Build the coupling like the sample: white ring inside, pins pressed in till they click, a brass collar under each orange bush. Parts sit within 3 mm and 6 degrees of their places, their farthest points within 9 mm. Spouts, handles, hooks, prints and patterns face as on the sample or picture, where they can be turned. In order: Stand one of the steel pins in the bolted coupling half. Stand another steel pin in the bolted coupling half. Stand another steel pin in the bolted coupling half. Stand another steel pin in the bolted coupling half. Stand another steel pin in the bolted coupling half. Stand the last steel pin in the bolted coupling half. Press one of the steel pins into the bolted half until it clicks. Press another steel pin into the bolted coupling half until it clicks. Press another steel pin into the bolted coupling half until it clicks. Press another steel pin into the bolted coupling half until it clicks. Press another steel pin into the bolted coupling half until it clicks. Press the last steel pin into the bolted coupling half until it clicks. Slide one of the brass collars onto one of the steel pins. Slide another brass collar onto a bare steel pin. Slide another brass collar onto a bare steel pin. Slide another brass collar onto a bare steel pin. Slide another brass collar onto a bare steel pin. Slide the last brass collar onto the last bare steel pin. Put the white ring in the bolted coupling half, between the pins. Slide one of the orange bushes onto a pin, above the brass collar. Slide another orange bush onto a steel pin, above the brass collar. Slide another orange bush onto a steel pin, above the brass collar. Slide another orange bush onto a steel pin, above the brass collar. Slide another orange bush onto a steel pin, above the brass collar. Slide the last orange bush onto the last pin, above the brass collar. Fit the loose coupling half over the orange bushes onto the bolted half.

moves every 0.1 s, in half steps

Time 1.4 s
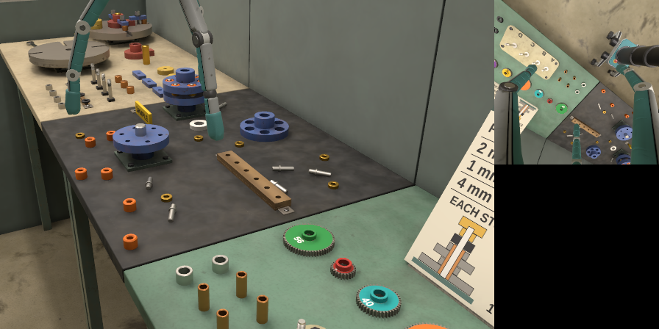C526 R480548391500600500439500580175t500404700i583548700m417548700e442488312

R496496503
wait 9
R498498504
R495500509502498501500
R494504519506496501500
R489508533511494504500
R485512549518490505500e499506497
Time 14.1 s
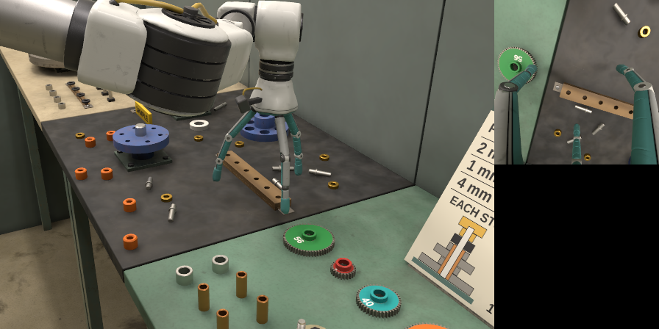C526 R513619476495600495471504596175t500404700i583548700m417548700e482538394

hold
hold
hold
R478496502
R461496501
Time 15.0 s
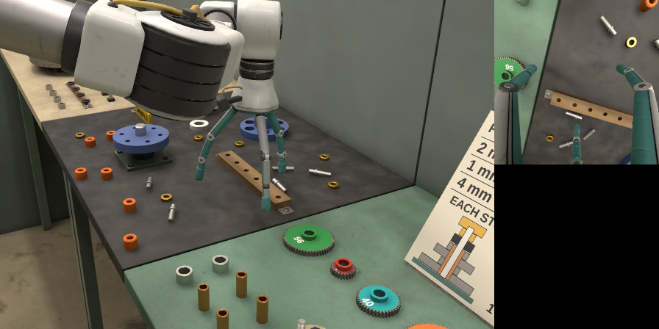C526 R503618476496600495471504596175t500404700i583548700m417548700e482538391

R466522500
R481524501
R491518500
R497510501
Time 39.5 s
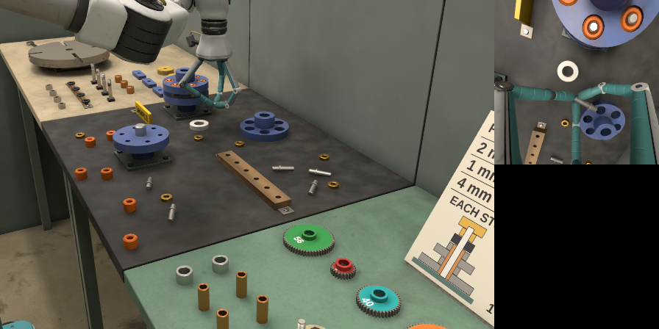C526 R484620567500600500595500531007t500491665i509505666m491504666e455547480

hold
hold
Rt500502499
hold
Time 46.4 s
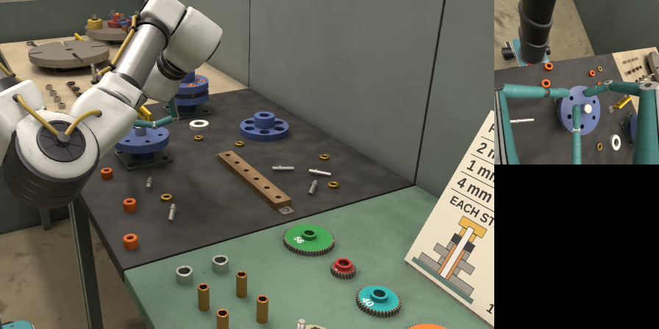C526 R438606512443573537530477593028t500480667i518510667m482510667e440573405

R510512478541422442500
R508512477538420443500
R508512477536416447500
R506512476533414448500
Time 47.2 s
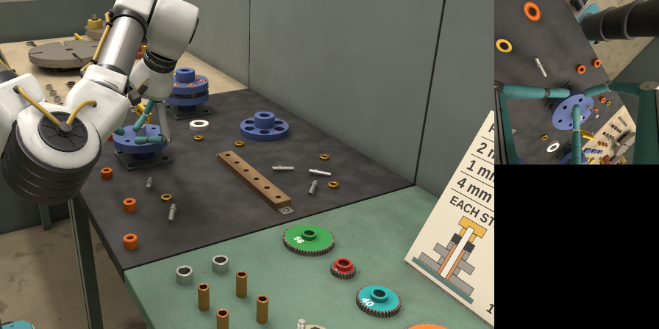C526 R443612504462589524431455557028t500480667i518510667m482510667e442569402

R508512477521406457500
R508512477516404459500
R508514477515404460500
R508514477511402463500
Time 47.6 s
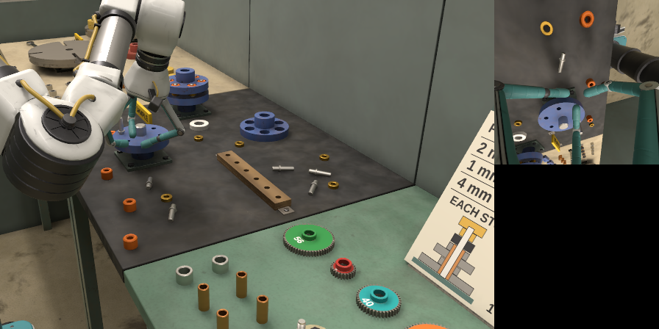C526 R446614499473595517405471510028t500480667i518510667m482510667e443567401

R508514477509402464500
R506514476505402466500
R506514476504400468500
R508514477500400470500
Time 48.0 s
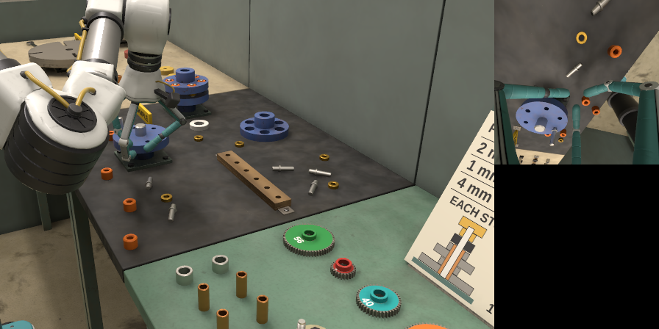C526 R448617495485598509410490458028t500480667i518510667m482510667e445564400

R508514477497400473500
R507512479494406474500
R505510482494420478500
R503508486494438485500
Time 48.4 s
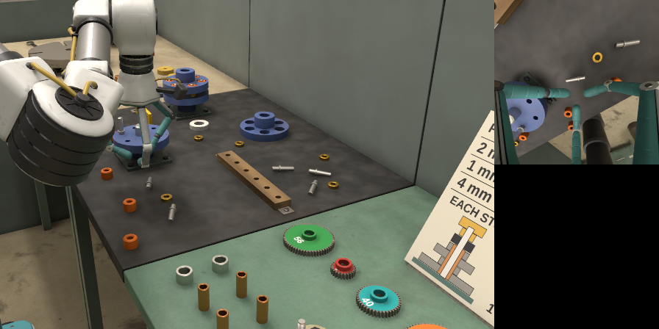C526 R450619491495600503437499422028t500480667i518510667m482510667e447561400

R500504491496462491500
R500502496497480496500
hold
R497498501
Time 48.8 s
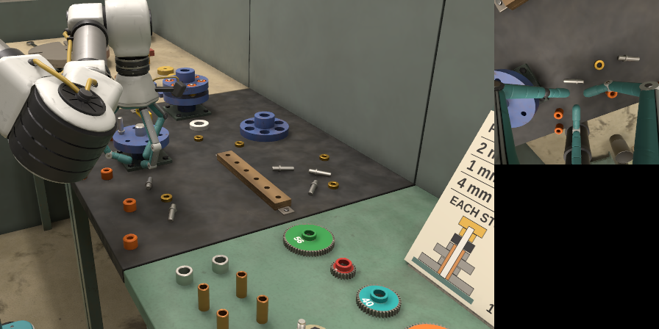C526 R451620489500600500456500410028t500480667i518510667m482510667e448560399

hold
hold
R504516514
R509534525500498500500e492522518
R514554537
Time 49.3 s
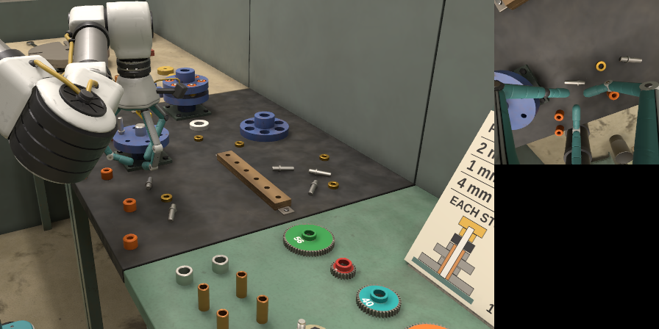C526 R452621490500600500456500410028t500480667i518510667m482510667e447561401

R514562537
R510562528501498498500
R505556516
R501538510
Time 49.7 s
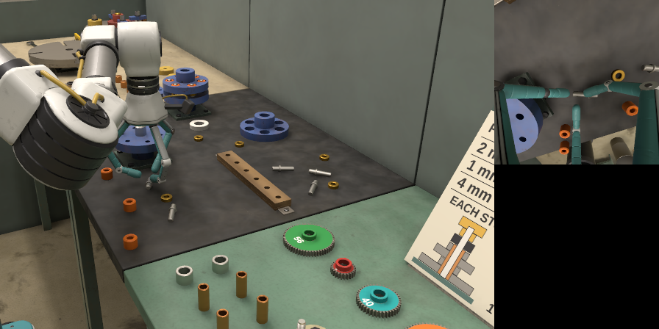C526 R454631495499600500458499409028t500480667i518510667m482510667e446566405

hold
hold
Rt500502501i498499500m503499500
Rt500504501i496498500m504498500
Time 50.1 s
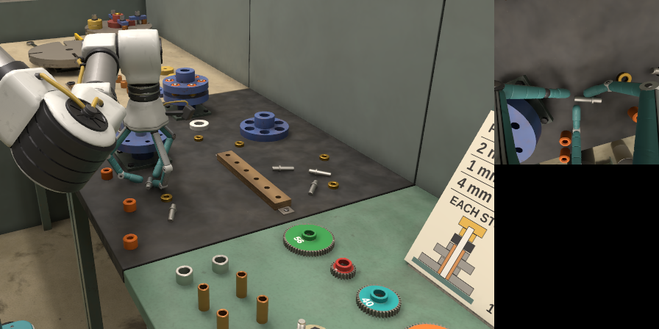C526 R455635496500600500458500409027t500481666i517510667m483510667e445567406

Rm504498500
Rt500504501i496497500m504498500
Rt500504501i496497500m504498500
Rt500504501i496498500m504498500
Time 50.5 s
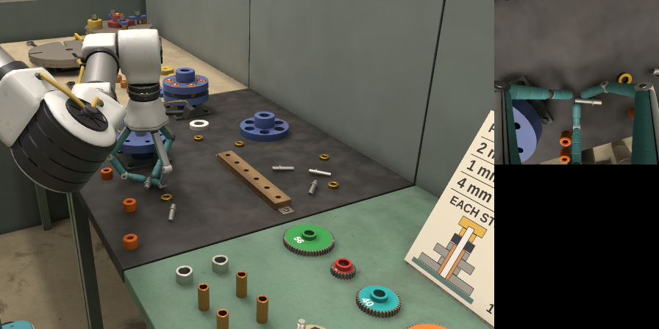C526 R455635497500600500458500409016t500486667i513507667m487507667e445567406

Rt500504501i496498500m504497500
Rt500499500i499500499m501499499
Rt500501499i497498498m503498498
Rt500503497i494497496m506497496
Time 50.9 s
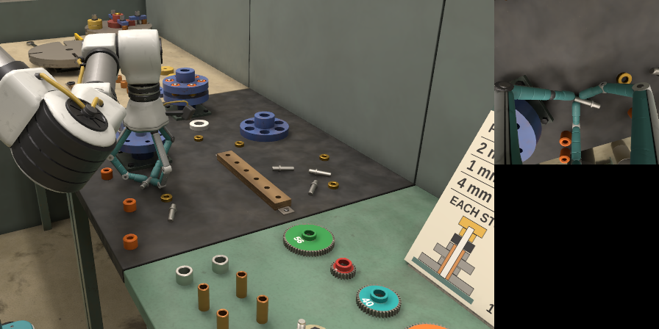C526 R455635496500600500458500409010t500490666i511506667m490505667e445567406

R496500498i493496496m507497496
Rt500504499i493497497m507497497
hold
hold
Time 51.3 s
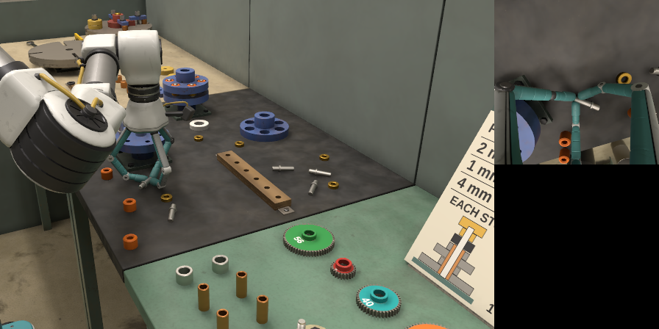C526 R455635496500600500458500409006t500492665i509504666m491504666e445567405

hold
R497472501
R497446501500506500500
R497426505505530503500t500503498
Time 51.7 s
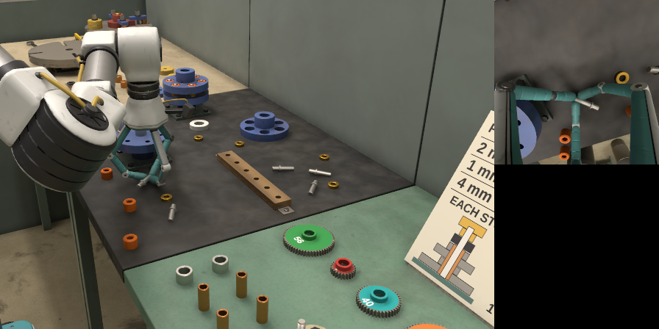C526 R455632496500600500457500410006t500492665i509504666m491504666e446566405

R492424510510556508500m507498496
R489440512515580510500
R486458513517594514500t500502499
R486474513517600519500e469520469
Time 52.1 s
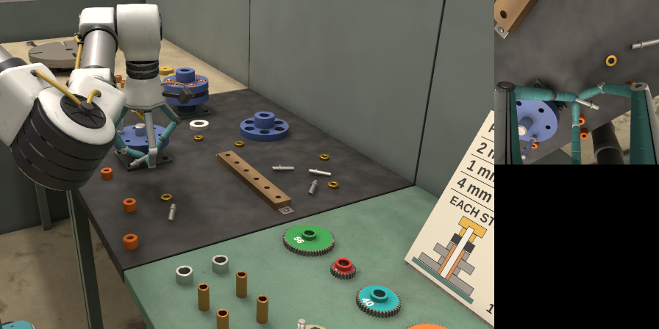C526 R453622498497600508428503430005t500493665i509504666m491504666e445565403

R488482514515602522500
R488486514513602526500
R487486516512602527500
R488486514510602531500i493498497
